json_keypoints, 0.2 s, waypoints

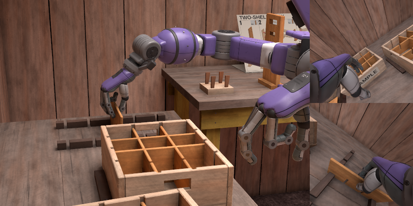R 612 -363 68, 0 0 -100, 100 6 0, 5, tips 15 34 125, 24 54 126, 6 54 126, -10 40 66. L 416 367 222, 6 -5 -100, -100 -2 -6, 64, tips 15 -7 125, 24 -85 126, 7 -86 125, -10 -40 66. Base. Camera 707 1003 506, -15 -95 -29, -99 16 0
{"right": {"points": [612.3, -363.2, 187.9, 599.4, -364.1, 67.9, 624.1, -362.6, 67.8], "thumb": [15.3, 34.2, 124.6], "index": [23.8, 53.7, 125.9], "middle": [6.2, 54.2, 125.5], "ring": [-10.0, 40.1, 65.9]}, "left": {"points": [408.7, 373.0, 341.6, 374.1, 366.2, 219.5, 457.5, 367.7, 224.4], "thumb": [15.4, -7.1, 124.7], "index": [23.8, -85.5, 125.6], "middle": [6.7, -85.7, 125.3], "ring": [-10.0, -40.4, 66.1]}, "base": [0.0, 0.0, 0.000]}

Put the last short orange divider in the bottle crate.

{"right": {"points": [612.3, -363.3, 206.6, 601.8, -363.9, 86.7, 621.8, -362.7, 86.6], "thumb": [16.8, 53.3, 118.1], "index": [21.3, 43.4, 122.3], "middle": [5.7, 48.5, 121.9], "ring": [-10.0, 40.1, 62.9]}, "left": {"points": [408.7, 373.0, 341.6, 374.2, 366.2, 219.6, 457.3, 367.7, 224.4], "thumb": [15.4, -6.9, 124.7], "index": [24.1, -85.5, 125.5], "middle": [6.7, -85.9, 125.4], "ring": [-9.9, -40.5, 65.5]}, "base": [0.1, -0.1, 0.000]}
